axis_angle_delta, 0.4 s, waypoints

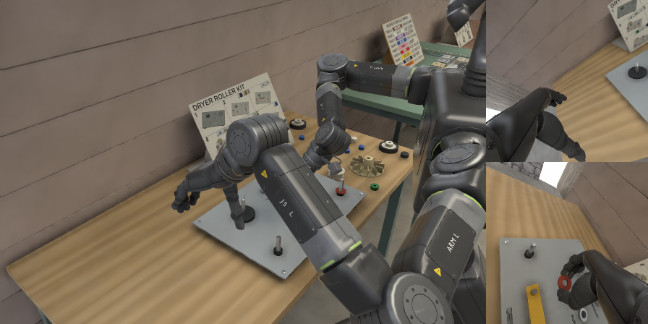R 366 51 98, 0 2 -100, 91 41 1, 25, tips 16 26 124, 24 65 125, 6 66 125, -10 43 56, -22 42 50. L 438 380 304, 0 0 -100, -97 25 0, 96, tips 15 12 123, 21 -106 124, 4 -106 125, -13 -107 122, -28 -104 102. Base. Camera 183 909 774, 30 -80 -52, -94 -34 -1

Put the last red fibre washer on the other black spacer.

right position: -0.2 11.7 -0.3; rotation: 0.08 -0.01 1.00 6.7; gripper: 1.0; thumb: 0.1 1.6 -0.4; index: -0.1 -0.7 -0.2; middle: 0.0 -0.8 -0.3; ring: 0.0 0.0 0.0; little: 0.1 -0.1 0.1
left position: 0.0 0.0 0.0
base: 0.0 0.0 0.0
